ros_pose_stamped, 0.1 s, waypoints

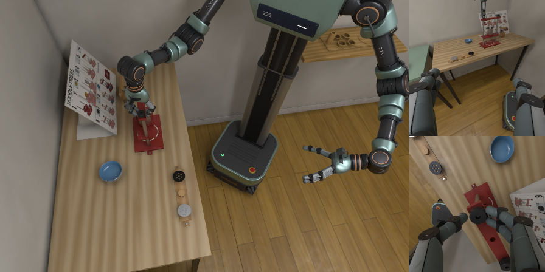R 585 -363 273, 0 0 -100, 28 -96 0, 32, tips 0 -25 145, 12 24 146, -12 24 147. L 445 301 254, 29 -86 -41, -96 -27 -11, 126, tips 0 75 145, 12 -74 147, -12 -74 147. Base. Camera 1066 151 1152, -49 -23 -84, -49 87 5
right_pose: {position: {x: 0.5847, y: -0.3626, z: 0.2725}, orientation: {x: -0.990, y: -0.142, z: 0.000, w: 0.000}}
right_gripper: {position: 0.0318}
right_thumb: {thumb_x: 0.0000, thumb_y: -0.0251, thumb_z: 0.1450}
right_index: {index_x: 0.0115, index_y: 0.0237, index_z: 0.1461}
right_middle: {middle_x: -0.0115, middle_y: 0.0240, middle_z: 0.1465}
left_pose: {position: {x: 0.4446, y: 0.3014, z: 0.2545}, orientation: {x: 0.651, y: -0.531, z: 0.459, w: 0.288}}
left_gripper: {position: 0.1261}
left_thumb: {thumb_x: 0.0000, thumb_y: 0.0751, thumb_z: 0.1454}
left_index: {index_x: 0.0115, index_y: -0.0741, index_z: 0.1465}
left_middle: {middle_x: -0.0115, middle_y: -0.0741, middle_z: 0.1465}
base: {forward: 0.0000, left: 0.0000, turn_left: 0.000}

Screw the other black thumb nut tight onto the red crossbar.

right_pose: {position: {x: 0.5835, y: -0.3635, z: 0.2726}, orientation: {x: -0.831, y: -0.556, z: 0.001, w: 0.000}}
right_gripper: {position: 0.0322}
right_thumb: {thumb_x: 0.0000, thumb_y: -0.0253, thumb_z: 0.1454}
right_index: {index_x: 0.0115, index_y: 0.0232, index_z: 0.1460}
right_middle: {middle_x: -0.0115, middle_y: 0.0232, middle_z: 0.1469}
left_pose: {position: {x: 0.4449, y: 0.3014, z: 0.2544}, orientation: {x: 0.651, y: -0.531, z: 0.459, w: 0.288}}
base: {forward: 0.0009, left: -0.0001, turn_left: 0.000}
